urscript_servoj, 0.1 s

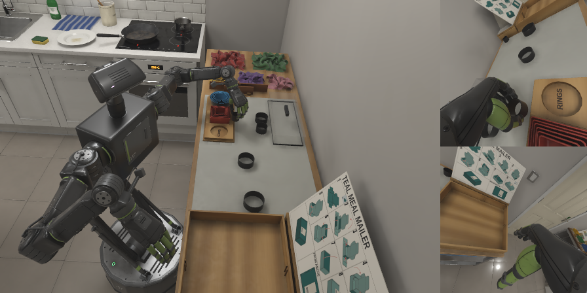R joints 92 72 -48 106 -98 101 -150, 434 -372 308, 0 0 -100, 100 0 0, 96, tips 15 -12 123, 21 106 124, 4 106 125, -13 107 122, -28 104 102. L joints 121 114 -105 102 104 -76 -40, 310 531 107, 1 0 -100, -88 48 -1, 36, tips 15 -20 124, 22 -70 125, 4 -71 125, -12 -65 122, -27 -67 109. Torso joints 410. Base. Camera 770 -729 1140, -28 67 -69, 90 43 5
servoj([1.6096, 1.2504, -0.8431, 1.8583, -1.7049, 1.7603, -2.6126]) # right
rq_move(0) # right
set_thumb([0.015, -0.012, 0.123]) # right
set_index([0.021, 0.106, 0.124]) # right
set_middle([0.004, 0.106, 0.125]) # right
set_ring([-0.013, 0.107, 0.122]) # right
set_little([-0.028, 0.104, 0.102]) # right
servoj([2.1036, 1.9831, -1.8356, 1.7777, 1.8213, -1.3185, -0.6989]) # left
rq_move(160) # left
set_thumb([0.015, -0.020, 0.124]) # left
set_index([0.022, -0.070, 0.125]) # left
set_middle([0.004, -0.071, 0.125]) # left
set_ring([-0.012, -0.065, 0.122]) # left
set_little([-0.027, -0.067, 0.109]) # left
set_torso([0.410])
set_base([0.000, 0.000, 0.0000])

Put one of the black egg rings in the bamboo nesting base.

servoj([2.1075, 2.0807, -1.8012, 1.9671, 1.7842, -1.3471, -0.5901]) # left
rq_move(200) # left
set_thumb([0.016, -0.033, 0.122]) # left
set_index([0.021, -0.062, 0.124]) # left
set_middle([0.005, -0.065, 0.124]) # left
set_ring([-0.012, -0.066, 0.122]) # left
set_little([-0.027, -0.066, 0.109]) # left
set_base([0.000, 0.000, 0.0001])
